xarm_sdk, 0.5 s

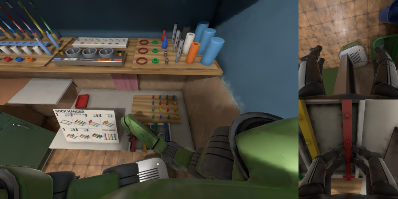R 369 59 828, 0 -1 -100, 21 98 -1, 11, tips 19 -14 145, 18 14 145, -18 14 145, -18 -14 145. L 84 441 871, 0 0 -100, 91 -42 0, 126, tips 18 74 147, 18 -74 147, -18 -74 147, -18 74 147. Base. Head -12 54. Camera 104 -12 1655, 57 -12 -81, -20 -98 0
right.set_servo_cartesian([368.9, 58.6, 828.3, -179.4, -0.1, 167.8])
right.set_gripper_position(76)
right.move_thumb(18.9, -13.5, 145.2)
right.move_index(18.4, 13.7, 145.0)
right.move_middle(-18.4, 13.6, 145.1)
right.move_ring(-18.4, -13.7, 145.1)
left.set_servo_cartesian([84.2, 440.8, 870.6, 179.8, 0.0, 65.0])
left.set_gripper_position(850)
left.move_thumb(18.4, 74.0, 146.6)
left.move_index(18.4, -74.0, 146.6)
left.move_middle(-18.4, -74.1, 146.5)
left.move_ring(-18.4, 74.1, 146.5)
base.move(0.0, 0.0, 0.0)
head.move(-11.6, 54.4)

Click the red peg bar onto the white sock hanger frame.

right.set_servo_cartesian([368.3, 57.8, 831.8, -179.4, -0.1, 167.8])
right.set_gripper_position(0)
right.move_thumb(18.8, 11.5, 131.7)
right.move_index(18.4, -21.7, 124.5)
right.move_middle(-18.4, -21.7, 123.4)
right.move_ring(-18.4, 21.8, 123.7)
left.set_servo_cartesian([83.3, 440.1, 871.2, 179.8, 0.0, 65.0])
base.move(0.0, -0.1, 0.0)
